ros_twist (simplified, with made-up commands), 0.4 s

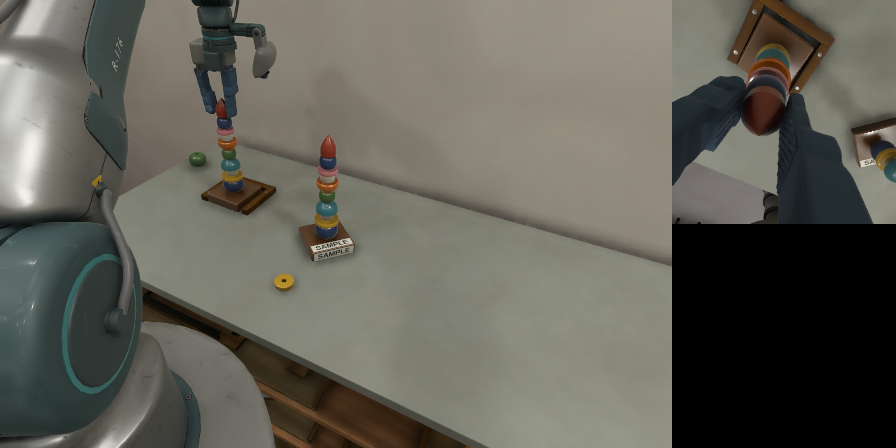R 663 339 1023, 0 -1 -100, 22 -98 1, 30. Base. Camera -17 -240 1352, 73 32 -60, 42 -90 4

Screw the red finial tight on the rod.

twist: {linear: {x: -0.022, y: 0.003, z: -0.001}, angular: {x: 0.00, y: 0.00, z: -1.63}}
gripper: {position: 0.000}
cmd_vel: {linear: {x: 0.000, y: 0.000}, angular: {z: 0.000}}
